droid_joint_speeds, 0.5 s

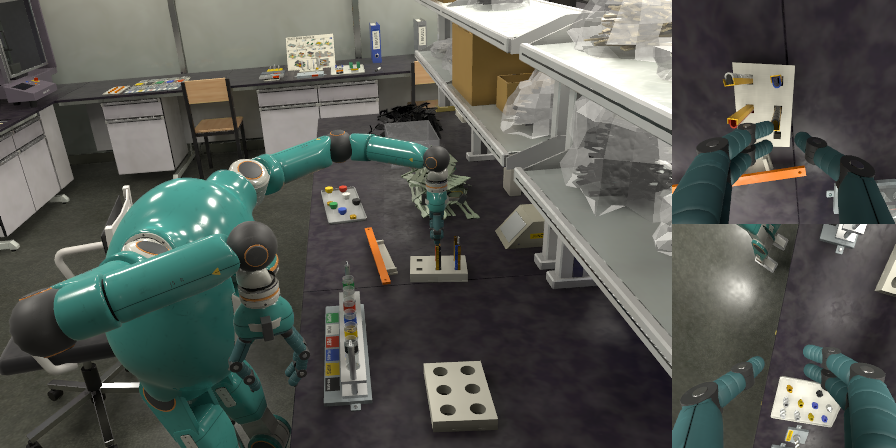R joints 81 104 -50 114 112 -100 3, 359 -398 1101, 0 0 -100, 85 53 0, 42, tips 0 -30 146, 12 29 146, -12 29 147. L joints 75 80 -62 80 -86 87 -64, 506 450 941, 0 -1 -100, 15 -99 0, 23, tips 0 20 146, 12 -19 147, -12 -20 147. Torso joints 469. Base. Camera 713 -1073 1702, -29 86 -42, 96 28 -8

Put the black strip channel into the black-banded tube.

[0.00, 0.00, 0.00, 0.00, 0.00, 0.00, 0.00, 0.67, 0.000, 0.000, 0.000, 0.000, 0.000, 0.000, 0.000, 0.000, 0.000, -0.02, -0.02, -0.01, -0.08, -0.01, -0.02, -0.04, 0.82, 0.000, 0.000, 0.000, 0.000, 0.000, 0.000, 0.000, 0.000, 0.000, 0.000, 0.000, 0.000, 0.000]
